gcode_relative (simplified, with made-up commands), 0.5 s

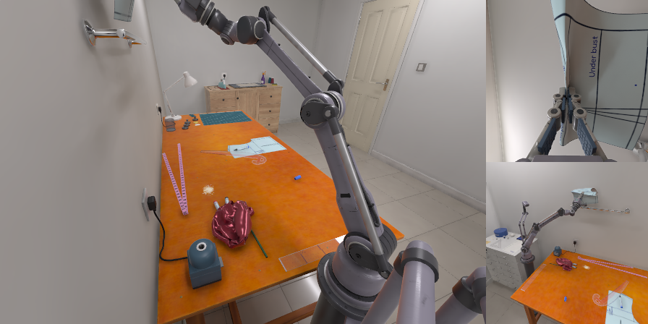R 629 -5 816, 57 58 59, 41 41 -81, 2. Camera 53 406 633, 51 -71 -49, -81 -58 0

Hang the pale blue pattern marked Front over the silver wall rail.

G91 G1 X-11.1 Y-17.5 Z-36.4 A-7.9 B7.8 C2.3 S4.2
